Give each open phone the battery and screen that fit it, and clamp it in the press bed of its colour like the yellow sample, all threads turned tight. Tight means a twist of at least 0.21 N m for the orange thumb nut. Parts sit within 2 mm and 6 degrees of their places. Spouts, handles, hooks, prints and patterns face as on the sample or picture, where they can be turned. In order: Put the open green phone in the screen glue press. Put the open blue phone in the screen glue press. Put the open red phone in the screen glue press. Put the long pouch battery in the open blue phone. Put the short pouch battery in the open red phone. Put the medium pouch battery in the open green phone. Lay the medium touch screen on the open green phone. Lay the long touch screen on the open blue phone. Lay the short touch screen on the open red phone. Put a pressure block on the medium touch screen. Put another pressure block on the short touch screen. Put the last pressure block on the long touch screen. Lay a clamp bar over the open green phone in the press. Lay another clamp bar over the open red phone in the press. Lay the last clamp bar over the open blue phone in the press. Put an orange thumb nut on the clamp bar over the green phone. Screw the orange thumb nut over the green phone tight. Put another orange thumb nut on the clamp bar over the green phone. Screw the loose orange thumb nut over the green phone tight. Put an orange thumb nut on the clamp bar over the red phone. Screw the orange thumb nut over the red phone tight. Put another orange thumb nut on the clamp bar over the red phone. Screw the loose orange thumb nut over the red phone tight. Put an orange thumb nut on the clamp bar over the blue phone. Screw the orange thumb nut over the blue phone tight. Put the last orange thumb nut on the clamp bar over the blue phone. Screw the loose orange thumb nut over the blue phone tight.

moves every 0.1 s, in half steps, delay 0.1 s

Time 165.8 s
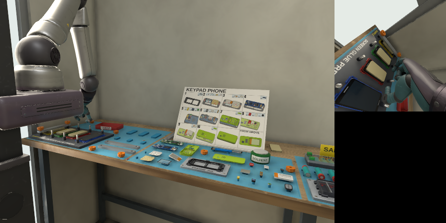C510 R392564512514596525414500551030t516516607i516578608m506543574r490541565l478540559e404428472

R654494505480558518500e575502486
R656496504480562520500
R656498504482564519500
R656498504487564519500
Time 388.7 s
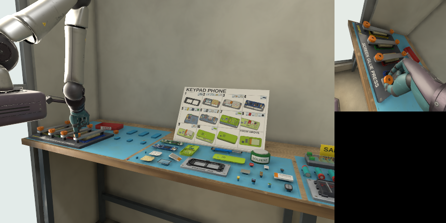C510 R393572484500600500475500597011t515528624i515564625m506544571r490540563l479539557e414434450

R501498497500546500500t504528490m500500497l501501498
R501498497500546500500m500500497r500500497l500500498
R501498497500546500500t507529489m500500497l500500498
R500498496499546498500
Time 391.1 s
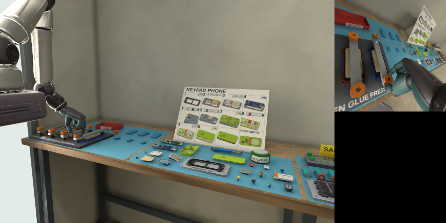C510 R393572484500600500593499536011t516528624i517565626m506545563r490542556l478541551e376434461

R497498499498546501500
R499498498499546503500t506528489r500501500
R497498499499546503500
R498498501501546502500
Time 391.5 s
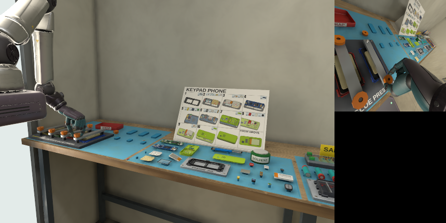C510 R393572484501600500599499512011t516529624i517565626m506545563r490542556l478541551e377435462

R498498501500546500500
R498498501501546502500
R500498500501546502500
R500498500501546502500
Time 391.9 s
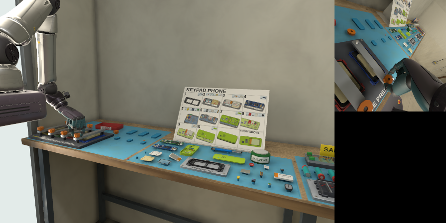C510 R393572484501600500599499488011t517529624i517565626m506545563r490543556l478541551e379437463

R500498500500546500500
R500498500500546500500
R499498498500546500500
R499498498501534502500
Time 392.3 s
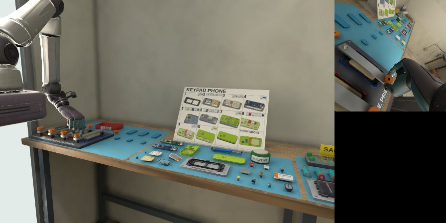C510 R393572484501600500594499465011t515529624i517565626m506545563r490543556l478541551e382439464

Rt509528489
hold
hold
R499498498500502500500
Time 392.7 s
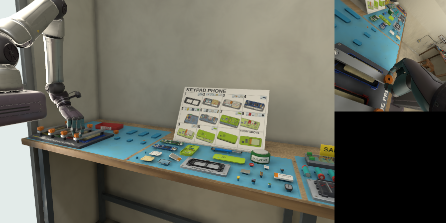C510 R393572484500600500588500452011t515529624i518565626m506545563r490543556l478541551e384440465

hold
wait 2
R499498498501506502500
R499498498501514502500t510528489
R499498498501520502500
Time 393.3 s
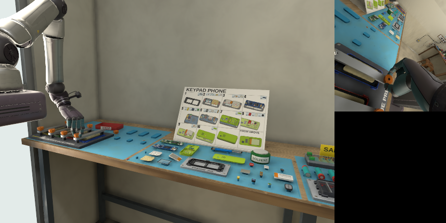C510 R393572484501600500587499451011t515529624i518565626m506545563r490543556l478541551e384440465

R499498498500524500500
hold
R499498498500512500500
hold
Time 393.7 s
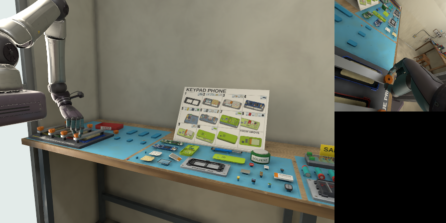C510 R393572484500600500582499442011t515529624i518565626m506545563r490543556l478541551e386441466

Rt511528489
hold
hold
Rt506516495i500482494
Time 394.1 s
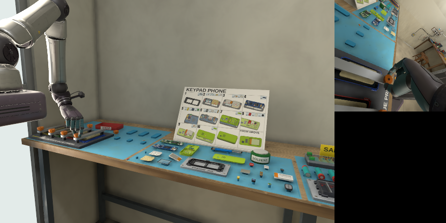C510 R393572484500600499580499440011t516529624i518565626m506545563r490543556l478541551e386441466

Rt500502500i500498500
Rt500498500i501502500
Rt500496500i501504500
Rt501492500i500507500m500499502r500499502l500499501
Ri498507499m500499506r500497503l500499503
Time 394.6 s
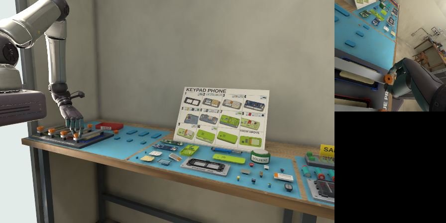C510 R393572484500600500580499440015t515526624i518568626m506545563r490543556l478541551e386441466

Rt500496500i497504499m500498507r500497504l500499503
Ri498500499m500499507r500499506l501499505
Ri499499500m500500505l500500503
Rr500500502l500500503
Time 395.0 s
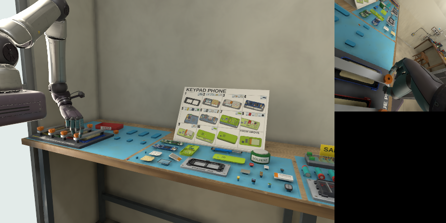C510 R392572484500600500580500440023t515520624i516574625m506543570r490540561l478540555e386441466

Rm500501502r500500502
Rr500500502l500500502
hold
Rr500500501
Rr500500501l501499501
R502500499500492500500
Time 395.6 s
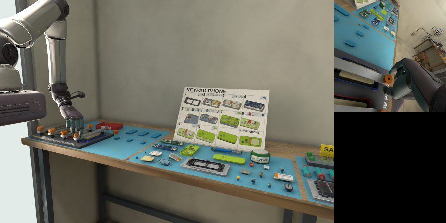C510 R393572484500600500580500440023t515520624i516573625m506544574r490540565l478540559e386441466

R502500499500472500500e480492496
R501498497502452499500
R501498497502432499500
R501498497500422500500
